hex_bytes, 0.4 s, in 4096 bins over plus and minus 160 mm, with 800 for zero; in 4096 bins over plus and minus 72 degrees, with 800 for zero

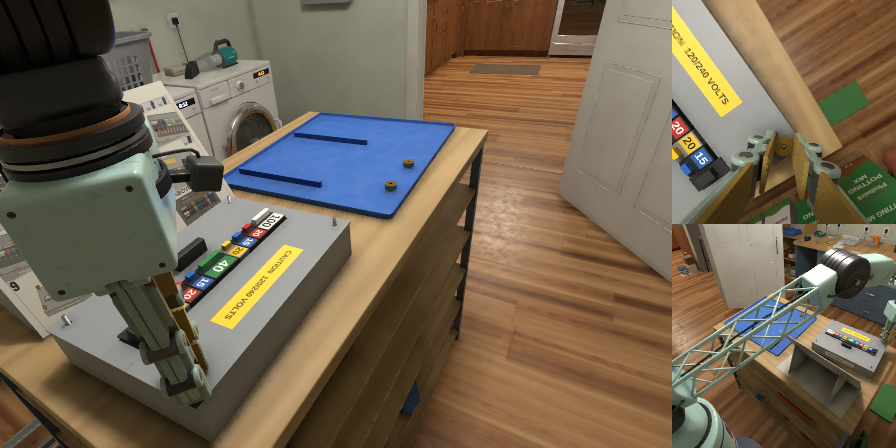R -181 332 252, 0 100 0, 34 0 -94, 24. Base. Camera 1312, -5 55 83, 100 9 0

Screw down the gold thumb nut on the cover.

80180480480C7FDAC9FFF800800800
